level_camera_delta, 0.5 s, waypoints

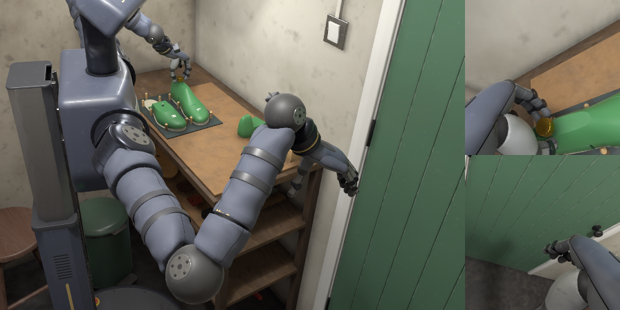R 209 605 768, 0 100 0, 96 0 27, 96, tips 15 -12 123, 21 106 124, 4 106 125, -13 107 122, -28 104 102. L -162 811 1682, 0 100 -1, -70 0 -71, 30, tips 15 -24 124, 24 -69 126, 6 -69 126, -10 -40 66, -21 -40 59. Base. Camera 925, 3 57 82, 100 -5 0

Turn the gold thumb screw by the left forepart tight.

R499499500500500500500 L500500501500437500499t500500500i500500500m500501500r500500500l499500499
